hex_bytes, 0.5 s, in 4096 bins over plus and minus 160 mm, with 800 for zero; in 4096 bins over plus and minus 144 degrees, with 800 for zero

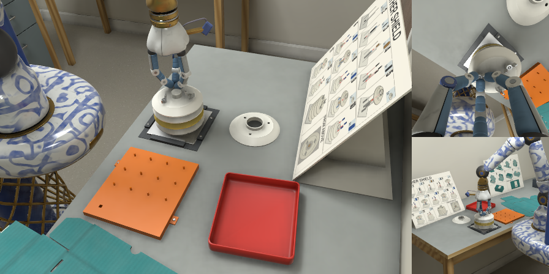R -104 508 726, 0 100 0, -21 0 -98, 8, tips 0 -13 147, 12 10 146, -7 4 147. Base. Camera 614, -4 69 72, 100 6 0

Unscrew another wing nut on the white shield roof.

80F7F78027FB7FD46AFFF8008557E377E7BA7BC8227ED7D5800800800
